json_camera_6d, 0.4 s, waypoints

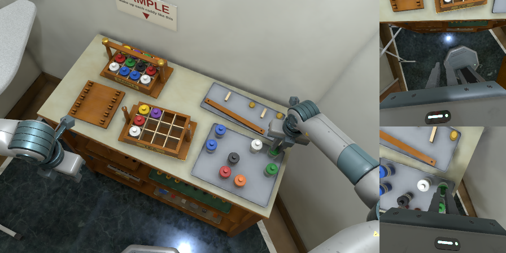R 314 77 1092, -3 42 91, 97 23 -7, 15. L -329 140 851, -4 43 90, 96 28 -9, 17. Base. Camera 1087, 3 -43 -90
{"right": {"position": [0.314, 0.077, 1.092], "rotation": [0.242, -0.875, 0.418, 0.970, 0.233, -0.074], "gripper": 0.015}, "left": {"position": [-0.329, 0.140, 0.851], "rotation": [0.292, -0.859, 0.420, 0.956, 0.278, -0.094], "gripper": 0.017}, "base": [0.000, 0.000, 0.000]}

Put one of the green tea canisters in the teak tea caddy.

{"right": {"position": [0.280, 0.024, 1.030], "rotation": [0.241, -0.874, 0.422, 0.970, 0.231, -0.076], "gripper": 0.001}, "left": {"position": [-0.329, 0.140, 0.850], "rotation": [0.291, -0.860, 0.420, 0.956, 0.275, -0.099], "gripper": 0.017}, "base": [0.000, 0.000, -0.001]}
